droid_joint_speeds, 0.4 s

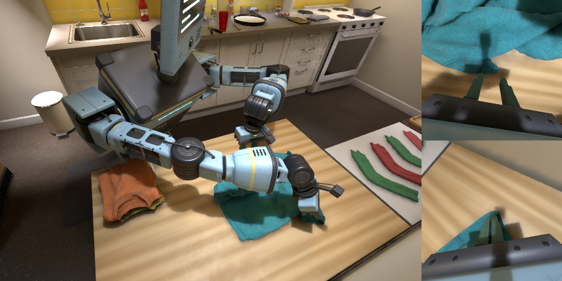R joints 124 -13 -88 28 -106 57 -155, 766 72 27, 53 20 -82, 35 -94 0, 2. L joints 132 33 -86 113 99 -95 51, 457 111 67, 0 0 -100, -50 -87 0, 36. Torso joints 272. Base. Camera 704 -424 648, -46 57 -68, 75 66 4

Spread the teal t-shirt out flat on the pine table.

[0.00, 0.00, 0.00, 0.00, 0.00, 0.00, 0.00, 1.00, -0.08, 0.01, -0.05, 0.02, -0.10, 0.06, 0.00, 0.67, 0.000, 0.000, 0.000, 0.000]
